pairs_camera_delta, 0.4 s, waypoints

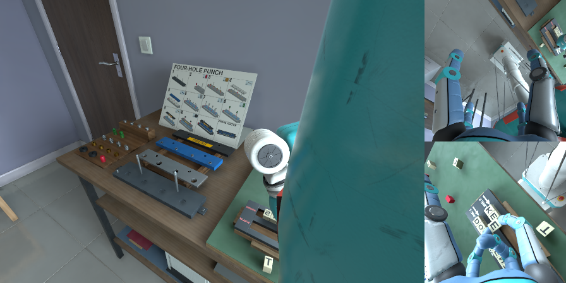R 195 197 396, 47 85 22, -72 23 65, 73, tips 0 -104 101, 16 0 124, 0 -17 79, -16 0 124. L -202 -65 82, 0 85 53, 50 -46 73, 126, tips 0 73 123, 73 0 123, 0 -73 123, -73 0 123. Base. Head -60 32. Camera 466, 0 -85 -53

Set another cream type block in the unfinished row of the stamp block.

R: position x=+0 y=+2 z=-2 rotation rx=-0.5 ry=+0.4 rz=+0.2 grip=-1 thumb thumb_x=+0 thumb_y=-1 thumb_z=+0 index index_x=-7 index_y=+0 index_z=-3 middle middle_x=+0 middle_y=+0 middle_z=+0 ring ring_x=+8 ring_y=+0 ring_z=-3 | L: position x=+0 y=+0 z=+0 | base forward=+0 left=+0 turn_left=+0.0
